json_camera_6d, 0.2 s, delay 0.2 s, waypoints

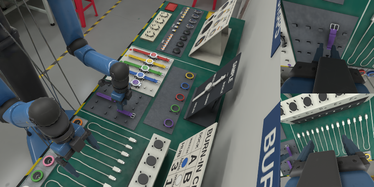R -177 210 683, 31 73 60, -50 67 -55, 94. L -86 54 1003, -2 62 78, -43 70 -57, 27. Camera 858, 2 -63 -78
{"right": {"position": [-0.177, 0.210, 0.683], "rotation": [0.810, 0.127, -0.573, -0.497, 0.667, -0.555], "gripper": 0.094}, "left": {"position": [-0.086, 0.054, 1.003], "rotation": [0.903, 0.349, -0.252, -0.430, 0.698, -0.572], "gripper": 0.027}}

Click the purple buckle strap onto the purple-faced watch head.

{"right": {"position": [-0.177, 0.210, 0.683], "rotation": [0.810, 0.127, -0.572, -0.497, 0.667, -0.555], "gripper": 0.094}, "left": {"position": [-0.087, 0.066, 1.000], "rotation": [0.903, 0.347, -0.254, -0.430, 0.694, -0.578], "gripper": 0.027}}
